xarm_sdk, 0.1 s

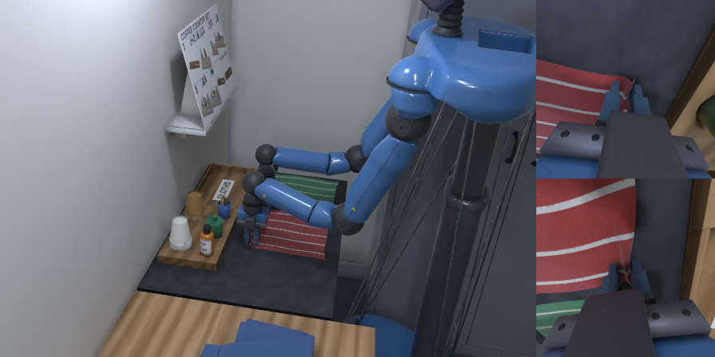R 536 -56 13, -1 0 -100, 99 14 -1, 20. L 509 143 13, -1 0 -100, 99 15 -1, 20. Base. Camera 8 1572 1101, 27 -83 -49, -94 -33 4
right.set_servo_cartesian([535.7, -56.2, 13.3, -179.3, 0.2, 98.3])
right.set_gripper_position(184)
left.set_servo_cartesian([509.2, 143.4, 13.4, -179.7, -0.2, 98.5])
left.set_gripper_position(179)
base.move(0.0, 0.0, 0.0)

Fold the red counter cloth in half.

right.set_servo_cartesian([538.5, -56.0, 9.9, -179.7, 0.2, 98.3])
right.set_gripper_position(0)
left.set_servo_cartesian([511.9, 144.7, 11.1, -180.1, -0.2, 98.5])
left.set_gripper_position(1)
